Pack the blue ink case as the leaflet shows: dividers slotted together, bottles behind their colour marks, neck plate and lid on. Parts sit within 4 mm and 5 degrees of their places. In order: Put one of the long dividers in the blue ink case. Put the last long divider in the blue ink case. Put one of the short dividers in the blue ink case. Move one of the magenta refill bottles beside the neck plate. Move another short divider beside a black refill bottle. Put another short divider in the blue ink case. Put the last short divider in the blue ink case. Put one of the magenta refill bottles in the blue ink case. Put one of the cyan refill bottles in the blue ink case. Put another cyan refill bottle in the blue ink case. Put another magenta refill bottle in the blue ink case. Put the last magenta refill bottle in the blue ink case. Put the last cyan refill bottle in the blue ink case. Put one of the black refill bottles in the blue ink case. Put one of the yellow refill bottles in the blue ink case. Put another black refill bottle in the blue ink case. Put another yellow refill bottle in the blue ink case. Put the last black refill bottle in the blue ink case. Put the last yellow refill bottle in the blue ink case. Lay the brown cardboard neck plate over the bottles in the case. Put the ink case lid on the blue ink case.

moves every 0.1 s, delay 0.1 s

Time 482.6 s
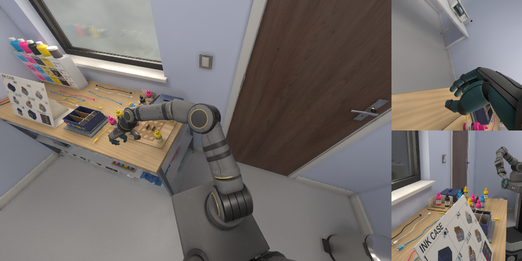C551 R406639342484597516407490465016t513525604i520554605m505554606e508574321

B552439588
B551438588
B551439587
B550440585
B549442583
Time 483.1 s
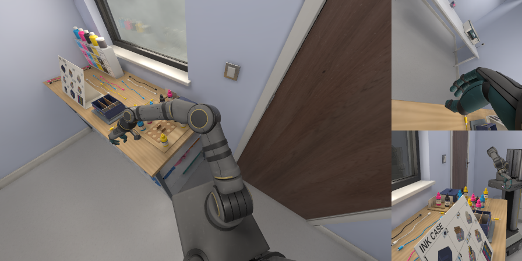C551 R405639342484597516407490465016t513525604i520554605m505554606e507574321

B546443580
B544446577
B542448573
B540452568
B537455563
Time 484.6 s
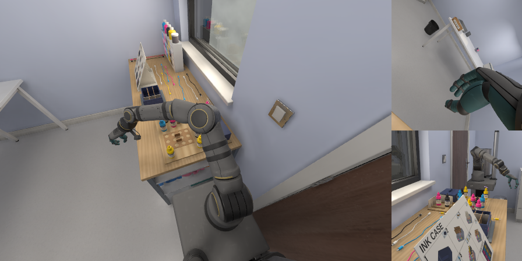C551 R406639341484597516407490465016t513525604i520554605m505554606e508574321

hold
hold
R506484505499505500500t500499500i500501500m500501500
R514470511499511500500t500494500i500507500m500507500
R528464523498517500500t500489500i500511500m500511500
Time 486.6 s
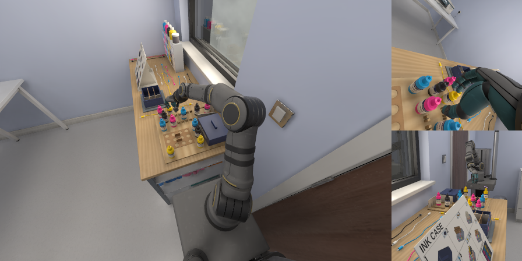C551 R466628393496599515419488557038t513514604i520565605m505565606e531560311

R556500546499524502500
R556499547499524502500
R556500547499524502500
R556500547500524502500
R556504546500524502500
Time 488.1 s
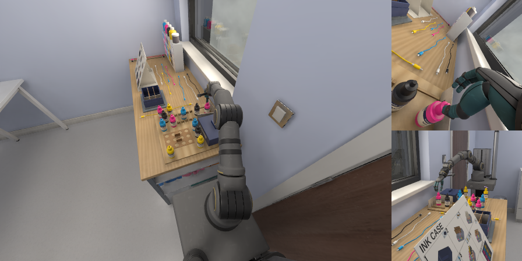C551 R519644437499599514494486599038t513514604i520565605m505565606e528581329

hold
hold
hold
R499500500
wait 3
R505503497
R509506495
R510514495
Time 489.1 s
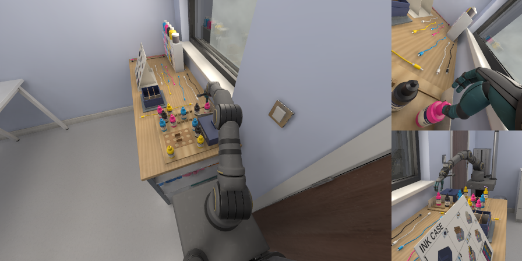C551 R519644437499599514494486599038t513514604i520565605m505565606e528581329

R506520497
R502525500
R500525500
R500517500
hold
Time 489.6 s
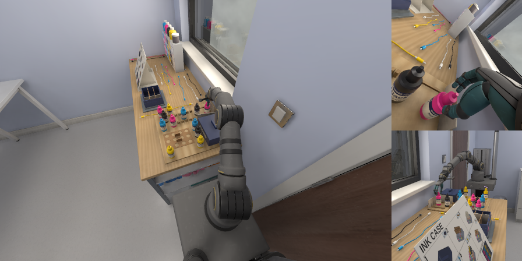C551 R521652436499599514494486599038t513514604i520565605m505565606e529583330

R500502500
hold
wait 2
Rt500506500i500495500m500495500
hold
Ri500495500m500494500
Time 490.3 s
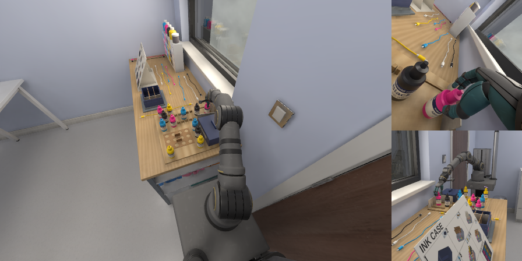C551 R521654436499599514494486599037t513515604i520564605m505564606e529584331

Rt500505500i500495500m500494500
Rt500504500i500495500m500494500
Rt500504500i500495500m501494500
Rt500498500i500495500m501494500
Ri500495500m500500499
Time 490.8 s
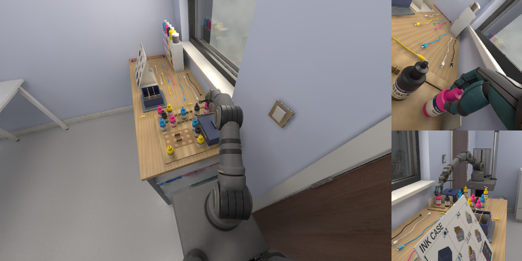C551 R521654436499599514494486599022t513521605i520556605m505556606e529584331

Rt500505499i500499500m500497499
Rt501511498i499498499m499496498
Rt501515497i499497498m500494498
Rt501510498m500495498
Rt501510498m500494498
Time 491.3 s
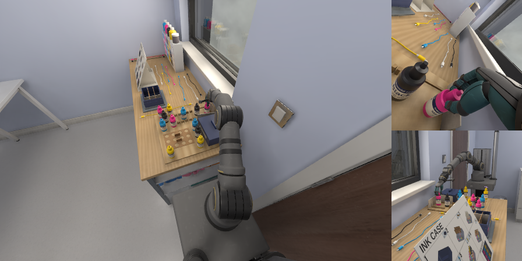C551 R521654436499599514494486599018t513523604i520554605m505553605e529584331

Rt501511497i499495499m499494497
Rt501512496m499493497
hold
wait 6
R500493500
R500480500
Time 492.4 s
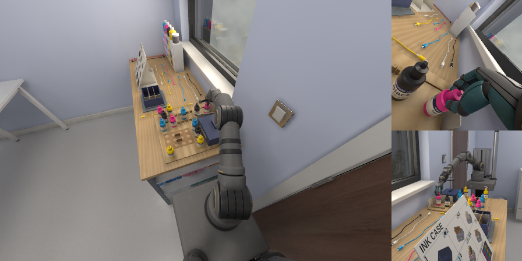C551 R521654436499599513494487599016t512524604i519553605m505553605e529584331

R499462500501501500500
R497447497501502500500
R491439493500504500500t501512497i500494498m500493497
R484438486500505500500
R474444479500505500500
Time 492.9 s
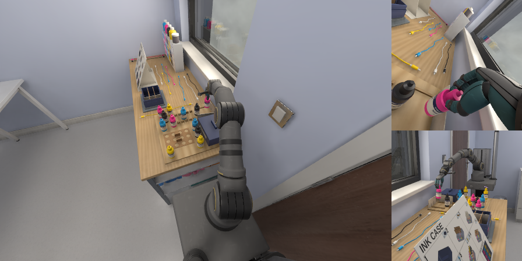C551 R520640435499599514496486599015t513525604i520553605m505552605e528577327

R465454471500505500500
R457467465500504500500
R451479460500505500500
R449491458499505500500
R448500458499505500500
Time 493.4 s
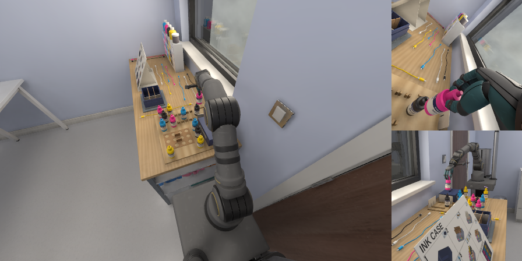C551 R506622423500599515503485599015t513524604i520552605m505552605e518563314

R450512459499505500500
R452523462500504500500
R459536467500504500500
R467546474500504500500
R478551482499505500500e472514499
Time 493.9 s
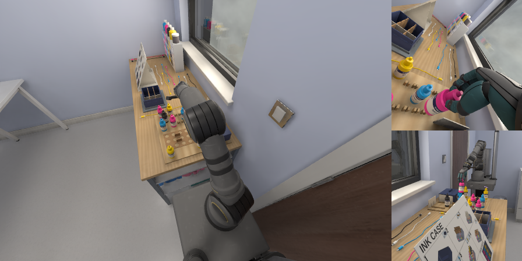C551 R484629406501599515510485598015t513524604i520552605m505552605e506559303

R487550489499504500500
R494538495499503500500
R498522498
hold
hold
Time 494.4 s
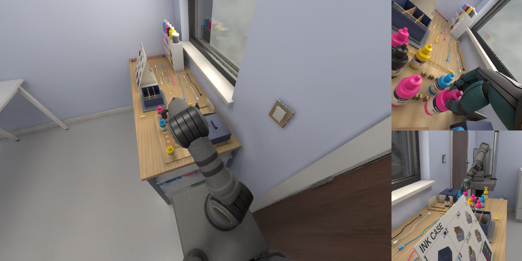C551 R479645402502599514515486598015t513524604i520552605m505552605e497564303

hold
hold
hold
hold
R502499500
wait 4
R501505502495500501500
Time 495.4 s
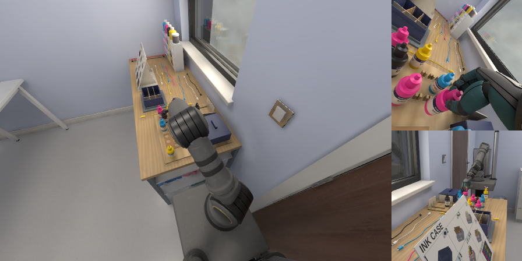C551 R480645402502599514515486598015t513524604i520552605m505552605e497564303

R501509503491500502500
R501510503491500502500
R501508502
R500507500
R501509500
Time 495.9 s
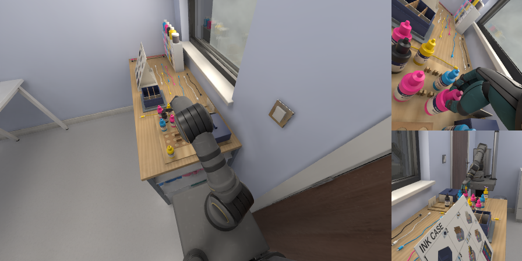C551 R480649402500600505515495599015t513524604i520552605m505552605e500565307

R501513500
R501516500
R500513500
hold
hold
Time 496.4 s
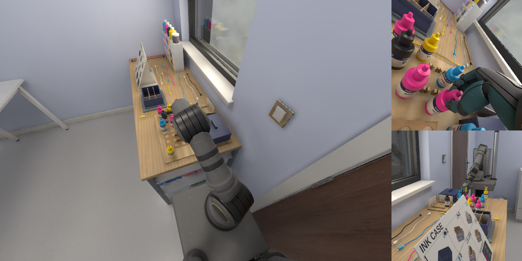C551 R480654402500600505515495599015t513524604i520552605m505552605e498567309

hold
R501501500t500506498i499498499m500497499
Rt500499500i500499500m500499500
Ri500501500m500501500
R501497501t500499500i500502500m500502500
R502484501500503501500t500498500i500503500m500503500
R506471504501506502500t500497500i500503500m500503500
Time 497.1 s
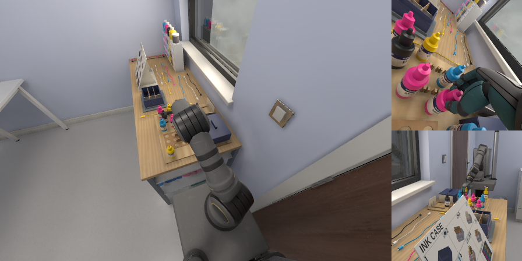C551 R480654402500600505515495599019t513523604i520554605m505554605e498568309

R517466510502512504500t500495500i500505500m500506500
R529472518503517506500t500497500i500505500
R539483525504521507500t500498500
R544492528505522507500
R545497529506522507500
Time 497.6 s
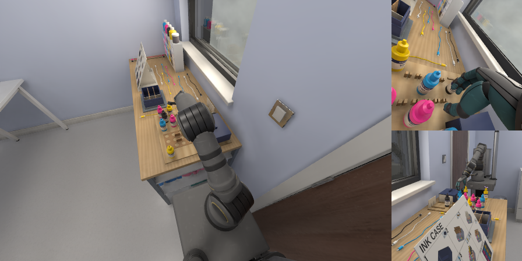C551 R489643408494599509535494593029t512519604i520560605m505560605e501565309

R546499529507522507500
R545500529507522506500m501501500
R545500528508522505500
R545500528508522505500
R544501528508522505500
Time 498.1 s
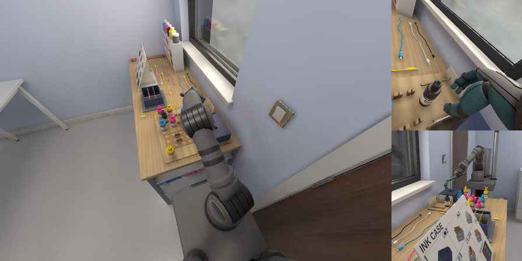C551 R507643420490597521563490577030t512518604i520560605m506561605e502571315

R545502528508522504500
R544505528509522503500
R542512527509522503500
R538519525509522502500
R529528519509520502500
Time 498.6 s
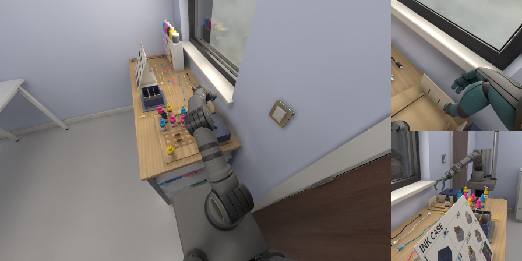C551 R525645433493594535585487551030t512518604i520560605m506561605e504582324

R519532512508518501500
R510525506506512500500
R504514502
R501504500501502500500
hold
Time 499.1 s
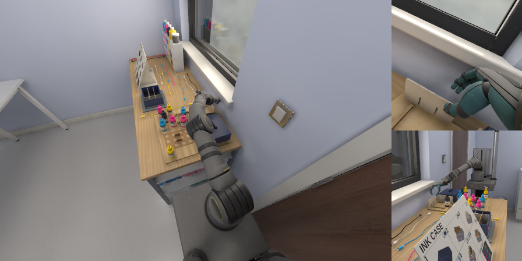C551 R532655437500590543593484532030t512518604i520560605m506561605e505597330

hold
hold
R501509500
R501518500
R501524500
R501523500
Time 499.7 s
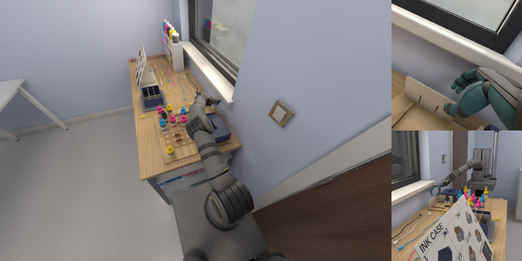C551 R532657437500590543593484532030t512518604i520560605m506561605e505598331

R501516500
hold
hold
hold
Rt500502500i500499500m500498500
Rt500504500i500497500m500495500
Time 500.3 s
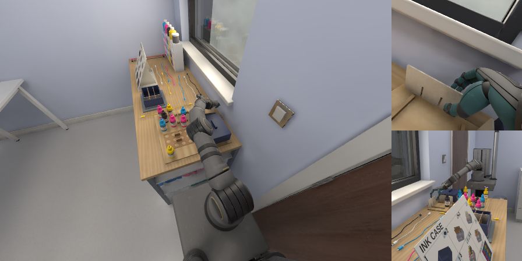C551 R532663437500590543593484532030t512518604i520560605m506561605e505602332

hold
Rt500503500i500497500m500495500
Rt500503500i500497500m500495500
Ri500497500m500495500
Rt500503500i500497500m500495500
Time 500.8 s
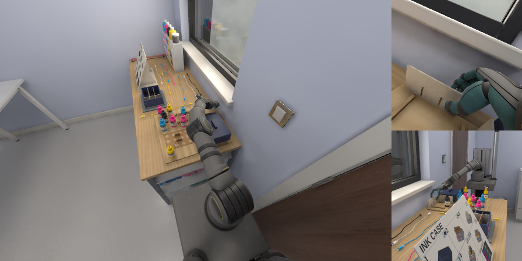C551 R532663437500590543593484532021t513522604i520557605m506555605e505602332

Rt500503500i500497500m500495500
Rt500503500i500497500m500495500
Rt500503500i500497500m500495500
Rt500503500i500497500m500495500
Rt500503500i500497500m500495500
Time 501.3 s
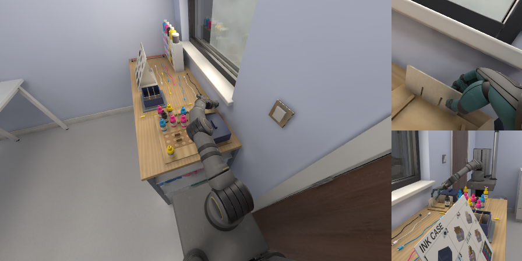C551 R532663437500590543593484532010t513527604i520552605m506547605e505602332

Rt500503501i500497501m500496500
Rt500504501i500496501
Rt500504500i500496500
Ri499493500
Rt500504499i499498499m499497499
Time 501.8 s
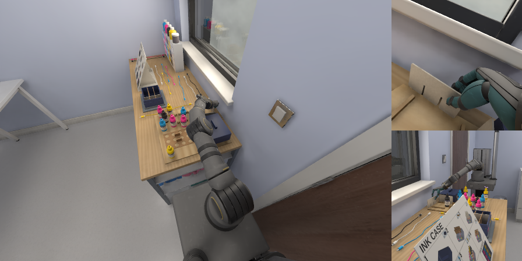C551 R532663437500590543593484532002t513531605i520547606m506543606e505602332

Rt500508498i499497499m499495498
Rt501512496i499496498m499494497
Ri499496498m499494497
Rt501512496i499494498m499493497
hold
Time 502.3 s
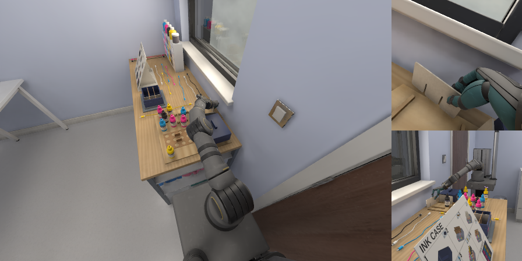C551 R532663437500590543593484532000t513532605i520545605m505542606e505602332

Rt500511496
Ri499495498m500493496
hold
hold
hold
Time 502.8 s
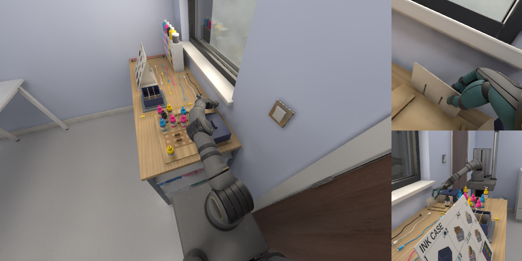C551 R532663437500590543593484532000t513532605i520544605m506541606e505602331

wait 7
R500498500
R500487500
R500472500
R499455499
R496445497499500502500
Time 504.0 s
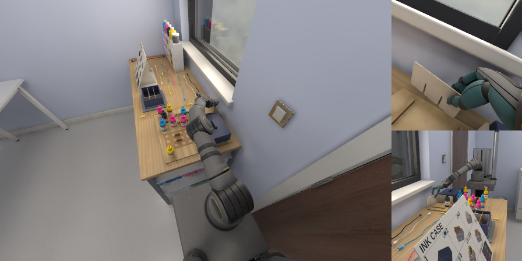C551 R532660437500590543593484532000t513532605i520544605m506541606e505600331

R490440495499500503500
R482440492498500504500
R471447487498500504500
R461457482
R451472478499500503500
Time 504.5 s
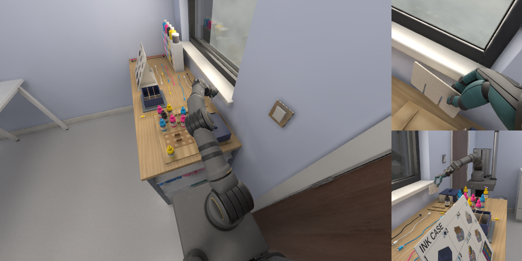C551 R525635434496591542594489533000t513532605i520544605m506541606e504586327

R446484476499500504500
R442494475498500504500
R443502475498500504500
R448516477498500504500
R458531481e484503490
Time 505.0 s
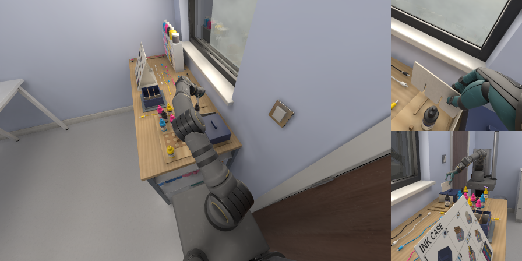C551 R502630424491591540594494533000t513532605i520544605m506541606e496579318

R474546488499500503500e487511497
R487554494
R497553499
R500545500
R501528500
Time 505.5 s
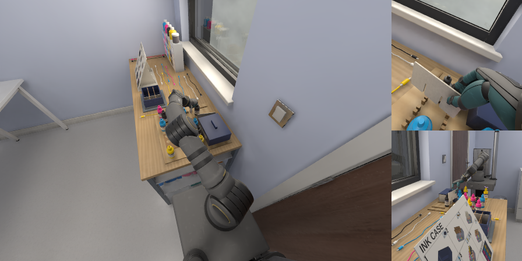C551 R493649420489591539594497533000t513532605i520544605m506541606e490584316

R501514500
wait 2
R501499500
hold
R501500500500497498500i499497499
R501503500501493495500
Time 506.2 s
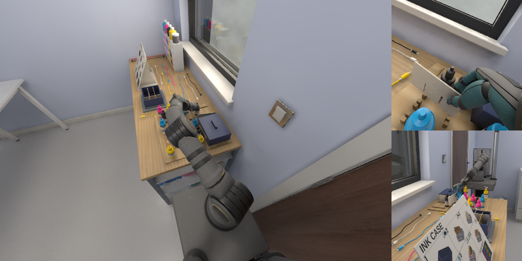C551 R493654420489591539594498533000t513532605i520544605m506541606e489587317

R501505500501489492500
R501507500501487491500
R501507501501489492500
R501507501501493495500
R501507500
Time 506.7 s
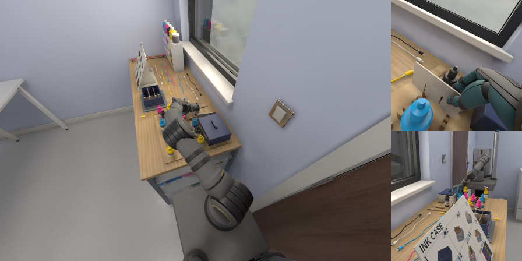C551 R493656420492592539588488545000t513532605i520545605m506541606e487588316

R501507500
R501507500
R501507500
R500507500
R500507500
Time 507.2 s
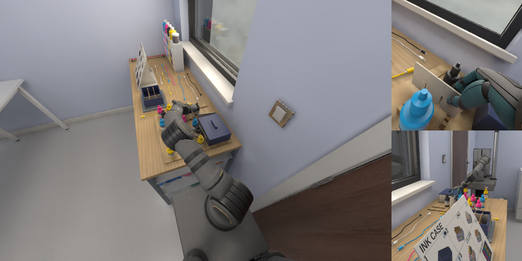C551 R494659420493592539587486548000t513532605i520545605m506541606e486589315

R500507500
R501507500
R501507500
R501505500
hold
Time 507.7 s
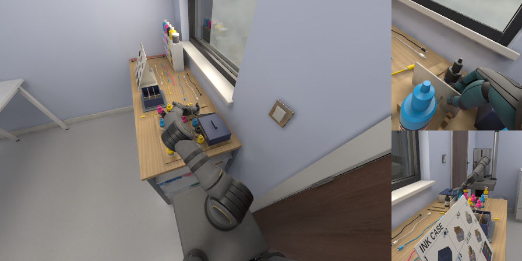C551 R494662420493592539587486548000t513532605i520545605m506541606e485591316

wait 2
R501500500t499507498i499498499m499495498
R501501500t500501500i500499500m500499500
R500500500t500499500i500501500m500501500
R500497500t500499500i500502500m500502500
R500486501499497500500t500498500i500503500m500502500
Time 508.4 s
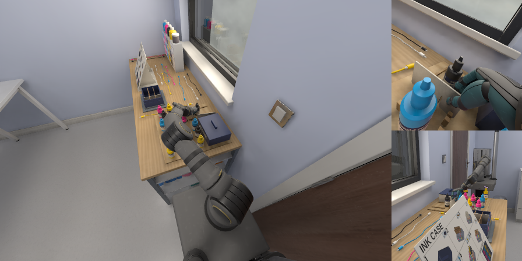C551 R494663420493592540587486548001t513530605i520546606m506543606e485592316

R501474501498494500500t500498500i500503500m500503500
R502467501496488499500t500493499i500507500m500510499
R503468500494483498500i500507500m500511499
R503470501493480497500m499509500
R504471500493478497500
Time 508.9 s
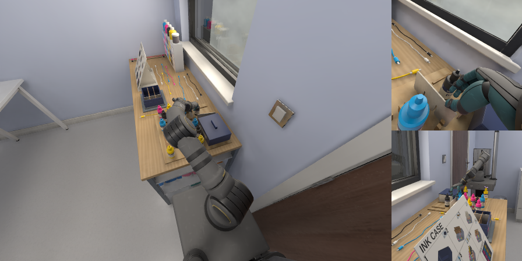C551 R494653420489593534579488560016t513524604i520553605m506553605e488584315

R506471500493478497500
R508471499494478497500
R511473499494478497500
R514475497494478496500
R518482496494477495500
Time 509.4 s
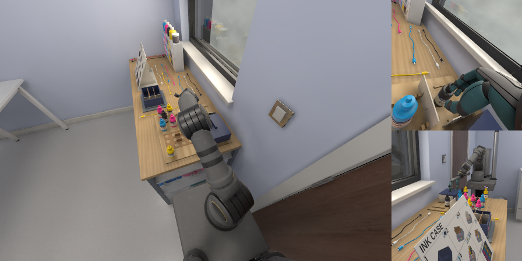C551 R496643419485596522559491580019t513523604i520555606m505555606e500571314

R522490494494477495500
R523501494495477494500
R521510495495478494500
R516518496496478494500
R512523497496478494500
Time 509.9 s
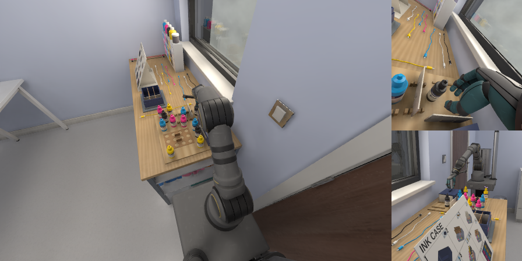C551 R505640417489599509526494596019t513523604i520555606m505555606e515565315

R508526498496478494500
R505527499497478493500
R503528500497478493500
R502527500498479493500
R501519500498485495500
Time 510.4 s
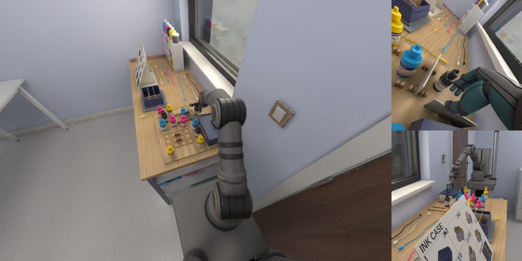C551 R508652416497600501494498600019t513523604i520555606m505555606e525568320

hold
R500502500500497500500
hold
hold
R500500500500500500500
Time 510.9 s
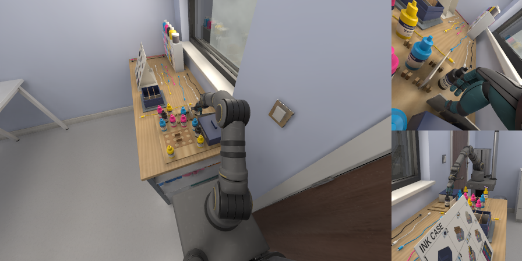C551 R508655416500600501483500599019t513523604i520555606m505555606e529571323

hold
R500501500t499502501i500496500m500496500
R501508500t499504501i500494500m500494500
R501516500t500505500
R501522500t500506500i500494500m500494500
R500521500t500506500i500494500m500494500
R500515500499500500500t500505500i500494500m500494500
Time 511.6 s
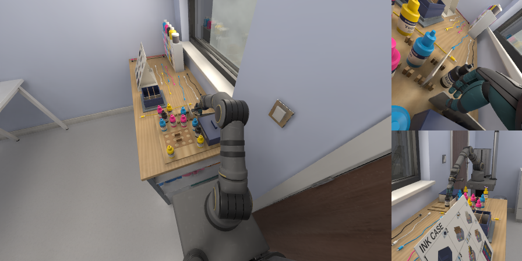C551 R508659416500600500483500599009t513527605i520549606m505549606e528573324

Rt500506499i500494499m500494499
Rt500506499
Ri499497499m500498499
R500501500t501509497i498496499m499497498
R500498500t501512495i498495498m499495497
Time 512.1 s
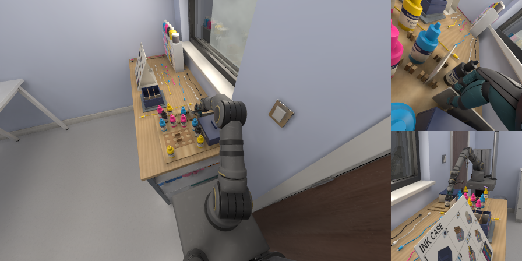C551 R508663416500600500483500599000t513531605i521543606m506544606e528574325

R500485500500499500500i498494497
R500468500500498500500t501512496i498493497m500493497
R500448500500493500500
R499436499500487500500
R499429499500483500500
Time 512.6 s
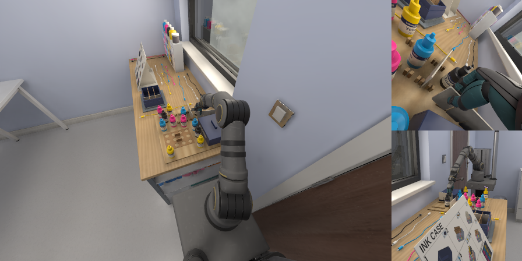C551 R508655415500600500481501598000t513532605i520543606m506543606e530571323

R497426498500481500500
R496426496500481500500
R494426495500481500500
R492427493500481500500
R488427491500481501500
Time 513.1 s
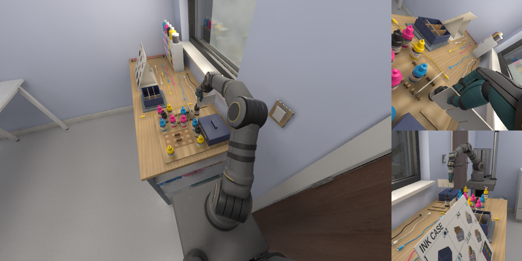C551 R506625414501600500457500590000t513532605i520543606m506543606e537565317

R485429487499481501500
R480432483499481500500
R473437478499481500500
R466445472500481500500
R458459465500481500500
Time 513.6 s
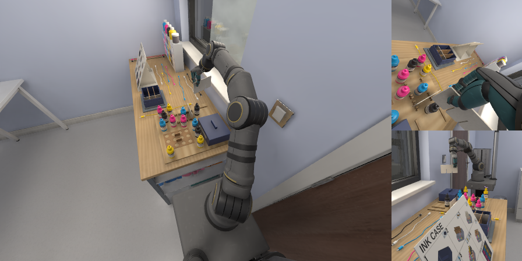C551 R500596409501600500434500575000t513532605i520543606m506543606e536564316

R452473459500481500500e494487487
R447487455499481500500
R446494454499481500500
R444498453499481501500
R444500453500481501500i499494498
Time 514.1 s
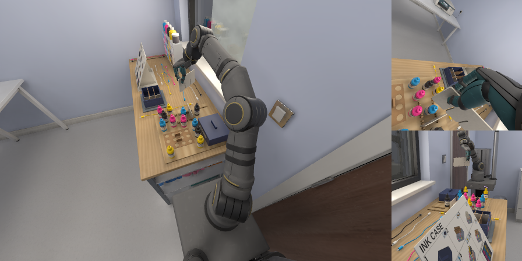C551 R480585392501600500416501555000t513532605i520543606m506543606e532560311

R444500453500481501500
R445500453500481500500
R444500453499481500500
R445502453499481500500
R446508454499481500500
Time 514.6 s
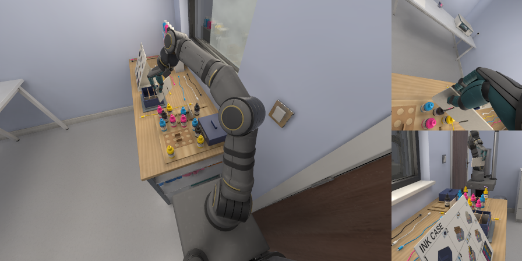C551 R457585372500600500405500530000t513532605i520543606m506543606e528556306

R448517456500481500500
R453531461500481501500
R460545466500481501500
R470556474499481501500
R477563480500481500500
